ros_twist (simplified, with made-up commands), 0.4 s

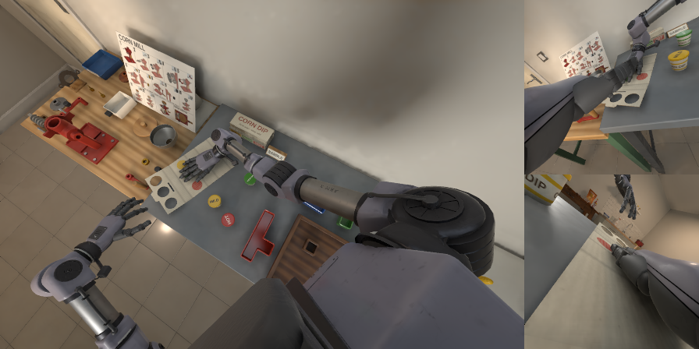R 582 3 788, 10 39 -92, 15 90 40, 30, tips 55 104 74, 30 144 97, 5 154 101, -20 145 98, -44 122 85. L 509 290 928, 2 -24 -97, -65 73 -20, 26, tips 98 -74 66, 26 -102 125, 5 -129 120, -19 -134 108, -43 -115 93. Base. Camera 200 -33 1585, 24 -20 -95, -65 -76 0

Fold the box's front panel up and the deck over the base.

right_twist: {linear: {x: 0.000, y: 0.000, z: 0.000}, angular: {x: 0.00, y: 0.00, z: 0.00}}
right_gripper: {position: 0.015}
right_thumb: {thumb_x: 0.000, thumb_y: 0.000, thumb_z: 0.000}
right_index: {index_x: 0.000, index_y: -0.003, index_z: 0.000}
right_middle: {middle_x: 0.000, middle_y: 0.000, middle_z: 0.000}
right_ring: {ring_x: -0.001, ring_y: 0.003, ring_z: -0.006}
right_little: {little_x: 0.000, little_y: 0.000, little_z: 0.000}
left_twist: {linear: {x: -0.009, y: -0.024, z: -0.095}, angular: {x: -0.26, y: 0.53, z: 0.02}}
left_gripper: {position: 0.043}
left_thumb: {thumb_x: 0.033, thumb_y: 0.059, thumb_z: -0.026}
left_index: {index_x: -0.005, index_y: 0.053, index_z: 0.004}
left_middle: {middle_x: 0.000, middle_y: 0.000, middle_z: 0.000}
left_ring: {ring_x: 0.000, ring_y: 0.000, ring_z: 0.000}
left_little: {little_x: 0.000, little_y: -0.003, little_z: 0.000}
cmd_vel: {linear: {x: 0.000, y: 0.000}, angular: {z: 0.000}}
